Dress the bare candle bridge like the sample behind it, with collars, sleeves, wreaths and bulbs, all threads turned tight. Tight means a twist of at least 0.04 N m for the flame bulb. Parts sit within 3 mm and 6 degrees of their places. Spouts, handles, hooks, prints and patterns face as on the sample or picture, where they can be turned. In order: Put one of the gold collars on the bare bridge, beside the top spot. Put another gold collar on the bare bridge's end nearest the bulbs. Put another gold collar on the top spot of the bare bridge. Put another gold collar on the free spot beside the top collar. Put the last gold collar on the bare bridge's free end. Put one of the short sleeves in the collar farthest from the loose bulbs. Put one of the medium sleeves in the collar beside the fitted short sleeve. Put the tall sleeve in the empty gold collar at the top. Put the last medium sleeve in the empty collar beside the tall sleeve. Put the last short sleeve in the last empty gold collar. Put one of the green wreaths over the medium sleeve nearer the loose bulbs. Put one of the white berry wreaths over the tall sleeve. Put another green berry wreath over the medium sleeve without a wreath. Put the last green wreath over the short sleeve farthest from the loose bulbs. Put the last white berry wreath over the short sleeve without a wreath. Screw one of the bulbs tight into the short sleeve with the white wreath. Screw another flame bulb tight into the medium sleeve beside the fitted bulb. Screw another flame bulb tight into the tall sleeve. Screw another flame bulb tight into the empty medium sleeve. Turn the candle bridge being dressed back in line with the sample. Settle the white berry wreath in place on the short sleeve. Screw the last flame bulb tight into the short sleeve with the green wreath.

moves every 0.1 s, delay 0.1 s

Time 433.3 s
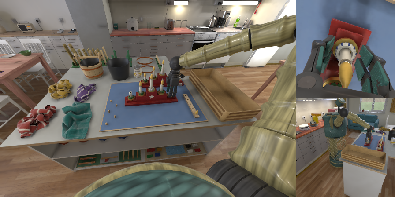C543 R545632408500600500511500401054e624513341 E480543

R500486500
R500473499e505493490
R499459499e507490485
R501454497500498500500e509489482
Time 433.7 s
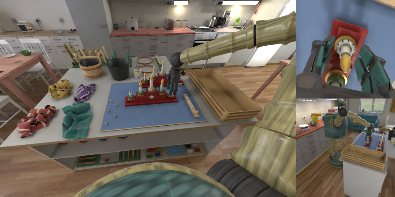C543 R545624408500600500511500401054e625512338 E480543

R506457493500495499500e514492480
R512467486500490499500
R519481479500483500500
R525494473500478500500
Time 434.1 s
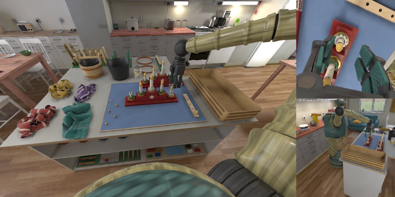C543 R549608404500600500522500403054e632509330 E480543

R529503470499476499500e540528474
R526506472499477499500
R519507479500483500500
R514507483500487499500
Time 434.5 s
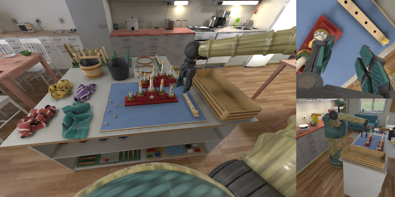C543 R560608392499600500553501415054e648519318 E480543

R512507485499488499500e519524490
R512506486499489499500e526545493
R513506486500489500500e530567495
R514507486500489500500e526571495
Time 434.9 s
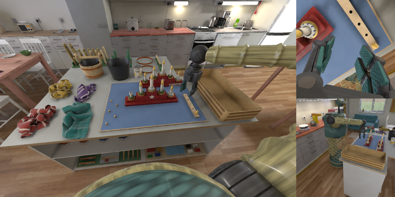C543 R566611386500600500567500426054e659533313 E480543

R513507486500489499500e520568495
R511506486500489499500e514563495
R511507484499488499500e512564493
R514509482499486499500
